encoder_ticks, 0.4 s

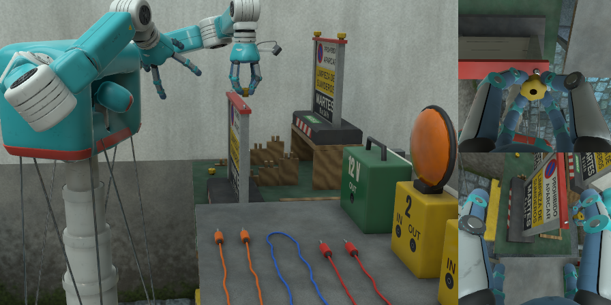R joints 62 67 -22 131 111 -66 91, 340 -118 1185, 13 78 -61, 98 -19 -3, 126, tips 0 -73 123, 72 0 123, 0 72 123, -72 0 123. L joints 103 27 -67 68 -80 102 40, 496 33 1121, 1 0 -100, 91 -42 1, 25, tips 0 19 124, 20 0 123, 0 -19 123, -16 0 123. Torso joints 451. Base. Camera 773 -1307 1300, -23 94 -25, 97 23 0
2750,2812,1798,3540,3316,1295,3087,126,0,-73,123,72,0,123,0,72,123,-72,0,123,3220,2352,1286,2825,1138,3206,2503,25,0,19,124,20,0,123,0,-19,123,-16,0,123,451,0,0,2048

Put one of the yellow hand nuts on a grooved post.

2750,2812,1798,3540,3316,1295,3087,126,0,-73,123,72,0,123,0,72,123,-72,0,123,3224,2342,1285,2820,1138,3206,2508,10,0,10,120,5,0,116,3,-6,117,-7,0,119,451,0,0,2048
